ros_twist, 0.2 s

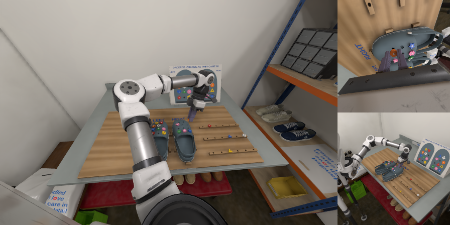R 717 50 130, -29 14 -95, -88 -42 21, 19. Base. Camera 250 26 570, 71 23 -66, 31 -95 0

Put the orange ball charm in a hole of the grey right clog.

twist: {linear: {x: 0.002, y: 0.019, z: 0.004}, angular: {x: 0.00, y: 0.00, z: 0.00}}
gripper: {position: 0.000}
cmd_vel: {linear: {x: 0.000, y: 0.000}, angular: {z: 0.00}}
